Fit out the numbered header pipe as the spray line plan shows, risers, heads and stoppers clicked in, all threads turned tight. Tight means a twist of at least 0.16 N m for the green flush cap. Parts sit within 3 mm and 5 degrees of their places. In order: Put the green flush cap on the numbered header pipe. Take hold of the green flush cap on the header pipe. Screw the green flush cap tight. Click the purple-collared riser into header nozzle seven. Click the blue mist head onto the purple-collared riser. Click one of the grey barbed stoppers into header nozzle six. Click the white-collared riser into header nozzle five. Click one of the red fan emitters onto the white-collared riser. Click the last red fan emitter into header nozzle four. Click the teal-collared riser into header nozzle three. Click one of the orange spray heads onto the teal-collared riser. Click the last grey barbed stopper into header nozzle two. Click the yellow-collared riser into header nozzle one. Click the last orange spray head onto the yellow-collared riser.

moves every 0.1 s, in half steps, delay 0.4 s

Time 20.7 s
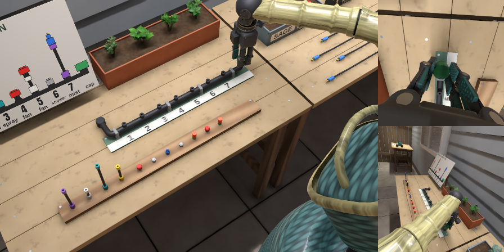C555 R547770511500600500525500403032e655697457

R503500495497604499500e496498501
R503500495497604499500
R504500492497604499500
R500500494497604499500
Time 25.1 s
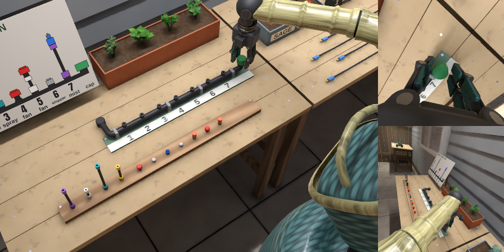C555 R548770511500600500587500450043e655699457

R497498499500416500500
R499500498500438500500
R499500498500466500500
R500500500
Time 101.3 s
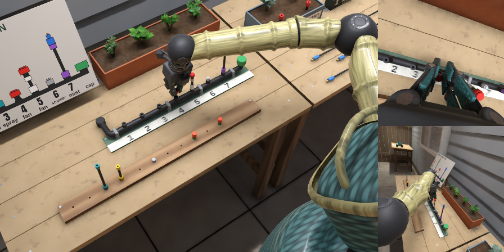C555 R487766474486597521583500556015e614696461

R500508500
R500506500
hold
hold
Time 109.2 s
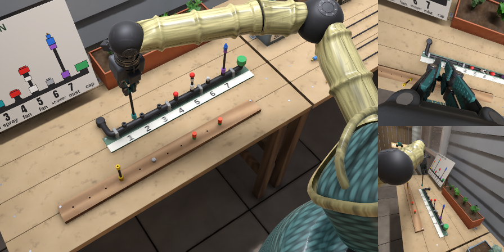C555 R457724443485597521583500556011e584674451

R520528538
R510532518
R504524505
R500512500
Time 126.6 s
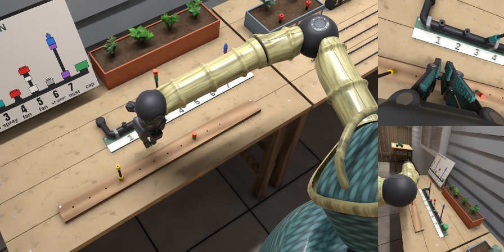C555 R467766425486597521583500555012e586693456

R480486569
R486506555
R489522539
R494532521
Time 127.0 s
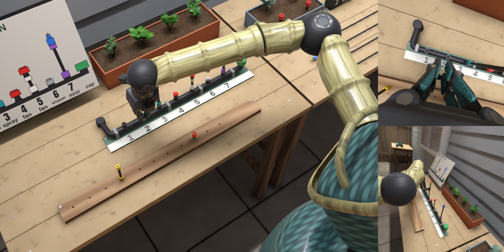C555 R461758444486597521583500555012e587690456

R497532505
R500520500
hold
hold
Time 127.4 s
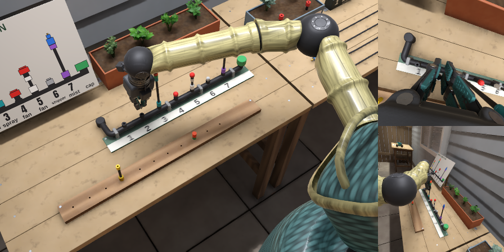C555 R459760455486597521583500555012e586692456

hold
R499508498
R497518499
R497520499e496518501
R500516500
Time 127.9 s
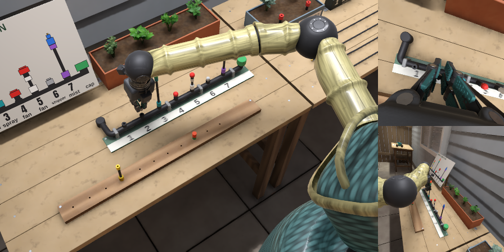C555 R458763455486597521583500555012e586694456

R500512500
R500510500
R499510498
R499510498
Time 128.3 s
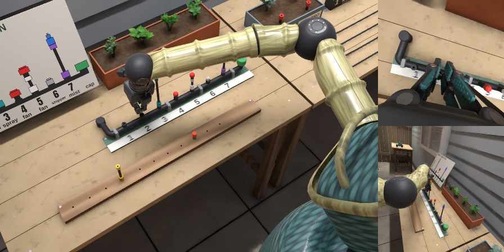C555 R458766455486597521583500555012e585696456

R500508500
R500504500
hold
hold
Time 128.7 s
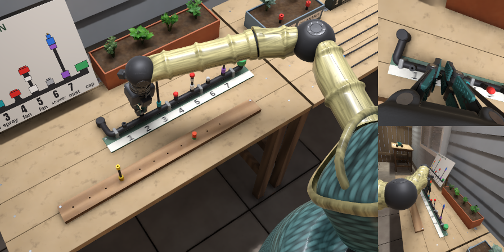C555 R458769455486597521583500555012e585697456

R498508501
R498514501
R498520501
R498524501
R496524501
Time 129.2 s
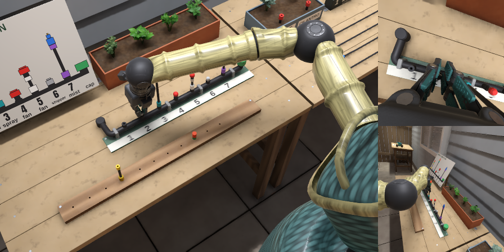C555 R458770455486597521583500555012e585698456

hold
R496512499
R497504499
R497498499
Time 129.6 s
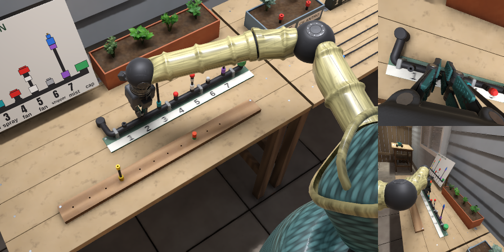C555 R458770455486597521583500555012e585698456

R497492497
hold
R497492497
hold
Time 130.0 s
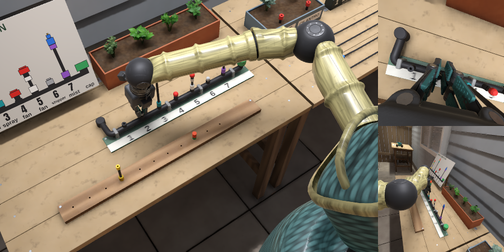C555 R458770455486597521583500556012e585698456

hold
R499492498500500500520
hold
hold
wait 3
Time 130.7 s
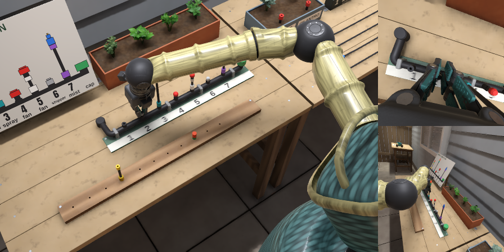C555 R458770455486597522583499556012e585697456

R499490496
R498472492
R495462476
R489462453
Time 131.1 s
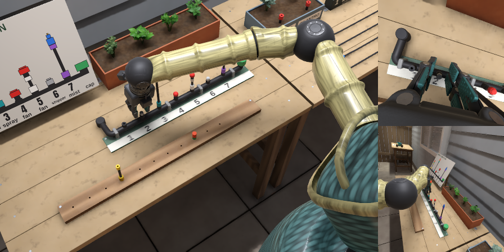C555 R458769455486597522583499556032e585697456

R484466429500500500500e481482491
R478470410e471482488
R477472400e459482483
R476470396
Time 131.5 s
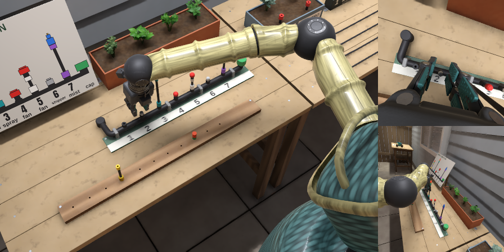C555 R458765453486597521583500555032e584694456

R475470395
R476472396
R475480401
R478486409e450492476
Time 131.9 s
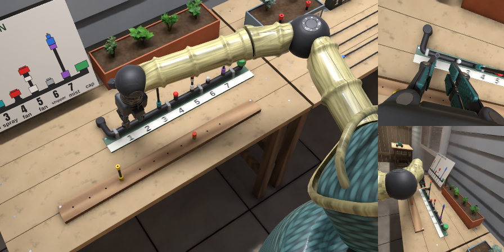C555 R454758435486597522583500555032e578690453

R482498422
R487514437
R491530457
R496544480
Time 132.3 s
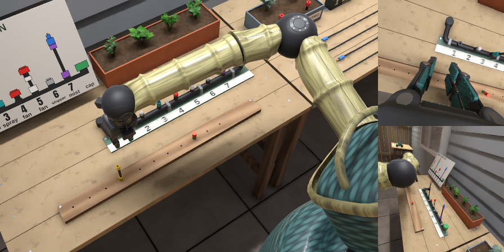C555 R449752413486597522583500555032e567684448

R498546494
R500536500
R499522498
hold
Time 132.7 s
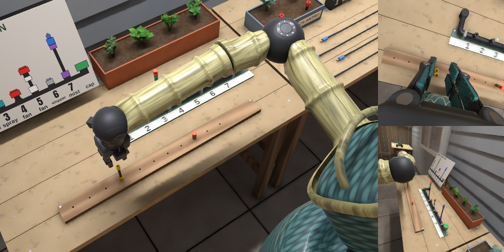C555 R446755399486597522583499555032e559685444

R501502502
hold
hold
hold
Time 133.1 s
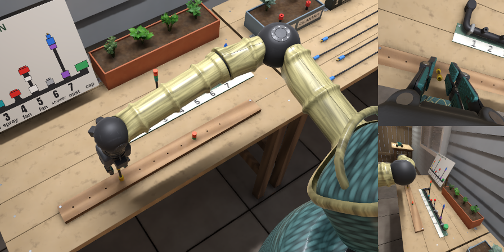C555 R446762398486597522583500555032e558689444

R500498500500500500468
hold
hold
hold
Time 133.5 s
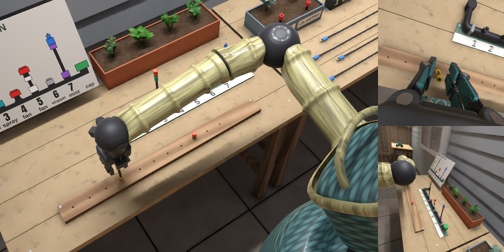C555 R446763398486597521583500555032e558689444

hold
R499490498
R500476500
R500460508
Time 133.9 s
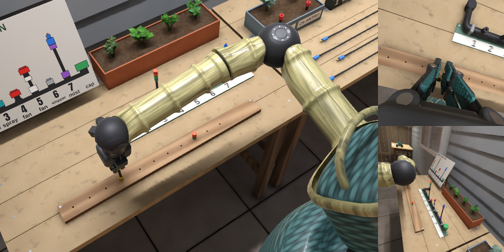C555 R446763399486597521583500555011e558689444

R501454523e516482505
R498454549e522490510
R497456572
R496456589
R496454595
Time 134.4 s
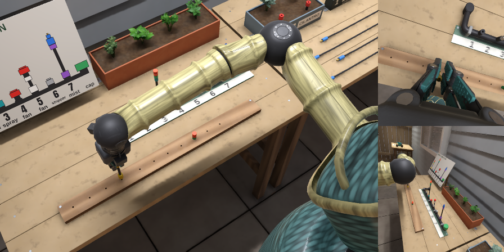C555 R446758399486597522583500555011e559686444

R498456599
R500460601
R498468595e519500509
R497480585
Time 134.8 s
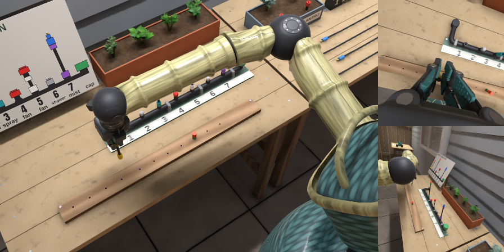C555 R445748413486597521583500555011e565683446

R498502566
R500520546
R500532525
R499534511
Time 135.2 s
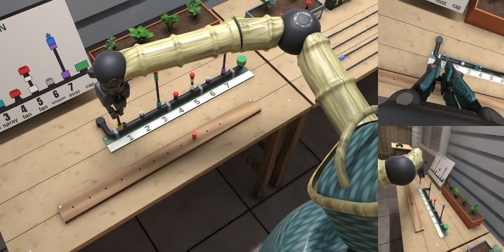C555 R445740434486597521583500555011e570682448

R501522502
hold
hold
hold
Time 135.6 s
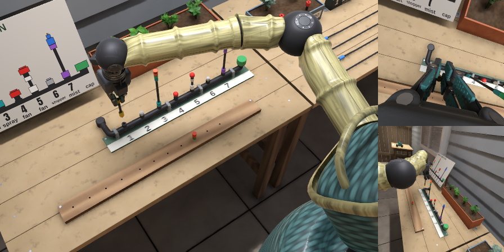C555 R444743445486597521583500555011e572684450

R498510501
R498520501
R497524499
R499520498
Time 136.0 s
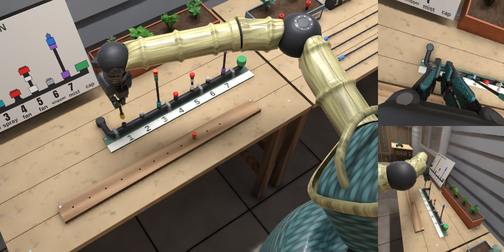C555 R444746446486597521583500555011e572686450

R500516500
R501514502
R501512502
R500510500
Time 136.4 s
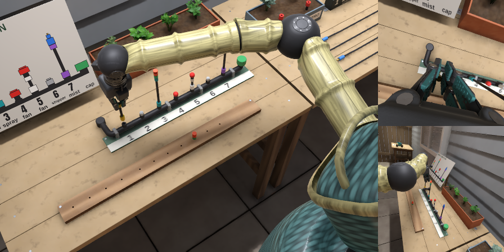C555 R444749446486597521583500555011e571687450

R501508497
R501508497
R500508500
R500506500
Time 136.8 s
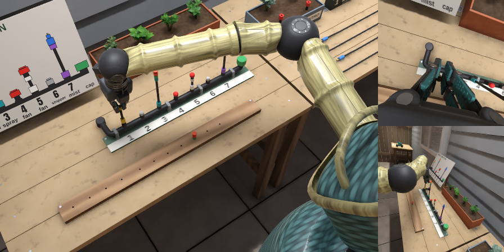C555 R444752446486597521583500555011e571689450

hold
hold
R498510501
R498516501
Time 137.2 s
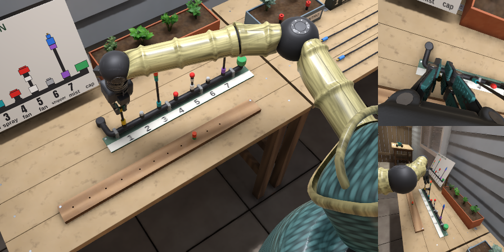C555 R444754446486597521583500555011e571690450

R499522503
R499526503
hold
hold
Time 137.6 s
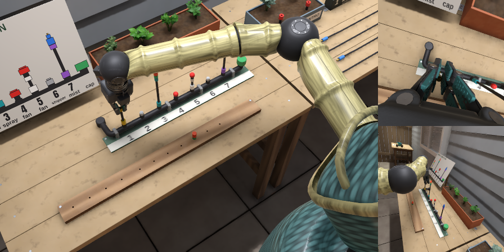C555 R444754446486597521583500555011e571690450

R498514501
R498506501e503506501
R500500500e501508502
R500494500e503500501
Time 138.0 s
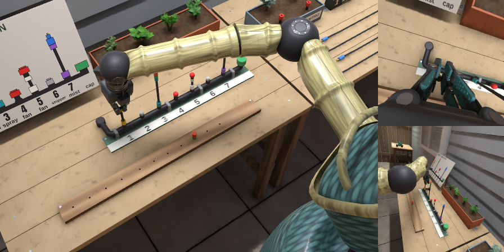C555 R444754446486597521583500555011e571690450

hold
hold
hold
R500494500500500500521
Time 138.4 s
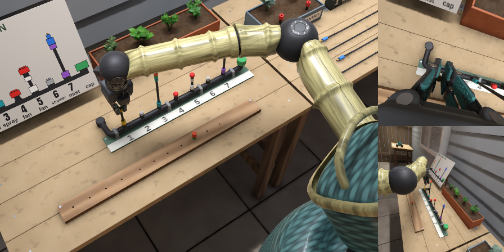C555 R444754446486597521583500555011e571691451

hold
hold
hold
hold
hold
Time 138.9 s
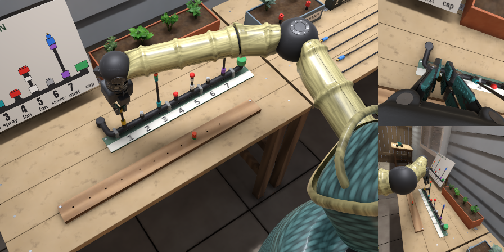C555 R444754446486597521583500555012e571691451

R499490498
R501472497
R511462496
R528464495
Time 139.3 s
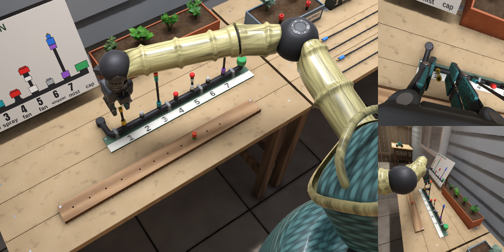C555 R444754446486597521583500555032e571690451

R550478493
R568494489
R583510484500500500500
R593524483e583510524
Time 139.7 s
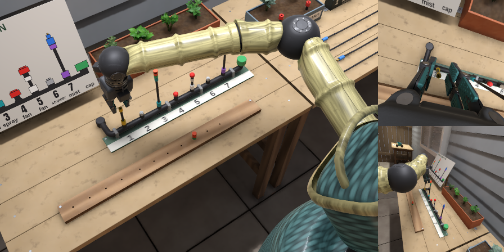C555 R445749445486597521583500555032e572687451

R600536483e589518524
R598542484e588518521
R598542484e587516517
R599544482e586518513
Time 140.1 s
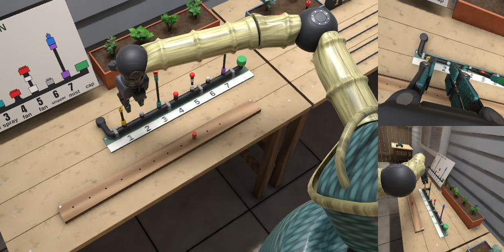C555 R459747443486597522583500556032e585685454

R596542485e583520510
R588542485
R572542488
R553546490
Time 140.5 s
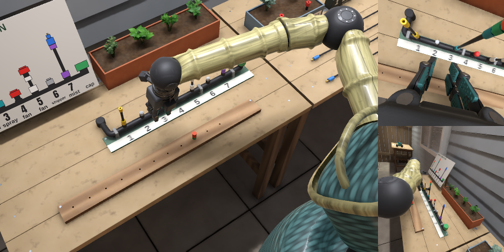C555 R480755440485596522583500556032e604688459

R532552494
R512556498e503532503
R502550499e499532504
R500536500
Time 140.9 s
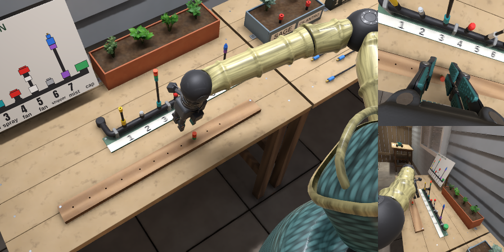C555 R498764437485596522583500556032e621692461

R499520498
R499508498
hold
hold
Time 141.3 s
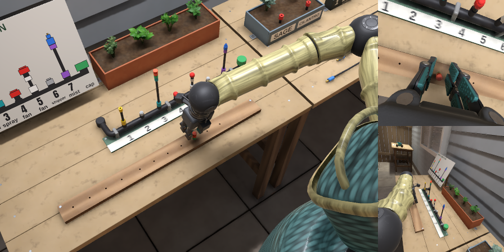C555 R502775436486597521583500556032e623698461

hold
R500498500500500500468
hold
hold
hold
